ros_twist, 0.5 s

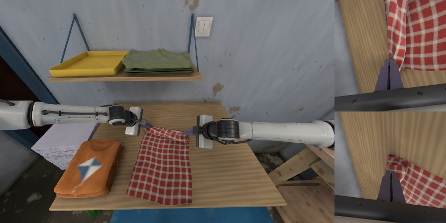R 533 -110 920, 58 30 -76, -81 10 -58, 2. L 602 108 900, 52 -32 -79, -81 10 -58, 3. Base. Head 0 40. Camera 155 0 1384, 77 0 -64, 0 -100 0

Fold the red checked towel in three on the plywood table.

right_twist: {linear: {x: -0.090, y: 0.014, z: -0.071}, angular: {x: 0.04, y: 0.07, z: 0.02}}
right_gripper: {position: 0.000}
left_twist: {linear: {x: -0.062, y: 0.006, z: -0.044}, angular: {x: 0.04, y: 0.07, z: 0.03}}
left_gripper: {position: 0.003}
cmd_vel: {linear: {x: 0.000, y: 0.000}, angular: {z: 0.000}}
head: {pan: 0.00, tilt: 0.00}
